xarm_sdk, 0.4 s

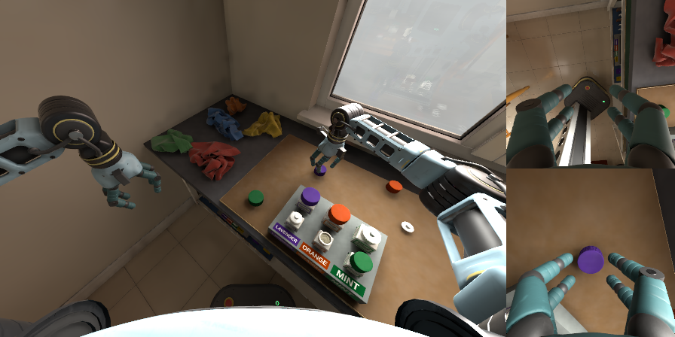R 569 -282 64, 0 0 -100, 38 -93 0, 48, tips 19 -32 131, 19 32 131, -19 32 131, -19 -32 131. L 364 296 193, 1 0 -100, 68 -73 1, 51, tips 19 34 131, 19 -34 131, -19 -34 131, -19 34 131. Base. Head 0 51. Camera 130 0 581, 63 0 -78, 0 -100 0
right.set_servo_cartesian([569.1, -282.1, 63.6, 179.9, 0.2, 22.1])
right.set_gripper_position(362)
right.move_thumb(18.8, -32.0, 131.0)
right.move_index(18.6, 31.8, 131.0)
right.move_middle(-18.6, 31.7, 131.0)
right.move_ring(-18.6, -31.7, 130.9)
left.set_servo_cartesian([364.2, 296.2, 192.8, 179.7, -0.1, 42.8])
left.set_gripper_position(391)
left.move_thumb(18.6, 33.5, 131.0)
left.move_index(18.6, -34.1, 131.3)
left.move_middle(-18.6, -33.9, 131.4)
left.move_ring(-18.6, 33.8, 131.1)
base.move(0.0, 0.0, 0.0)
head.move(-0.1, 50.9)

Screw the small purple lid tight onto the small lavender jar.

right.set_servo_cartesian([570.0, -283.2, 58.4, 179.7, -0.1, 22.5])
right.set_gripper_position(292)
right.move_thumb(18.8, -27.0, 131.0)
right.move_index(18.6, 26.8, 131.0)
right.move_middle(-18.6, 26.7, 131.0)
right.move_ring(-18.6, -26.7, 130.9)
left.set_servo_cartesian([364.2, 296.1, 192.8, 179.7, -0.1, 42.8])
left.set_gripper_position(392)
left.move_thumb(19.1, 33.4, 130.8)
left.move_index(18.6, -34.0, 131.4)
left.move_middle(-18.6, -33.8, 131.5)
left.move_ring(-18.6, 33.7, 131.2)
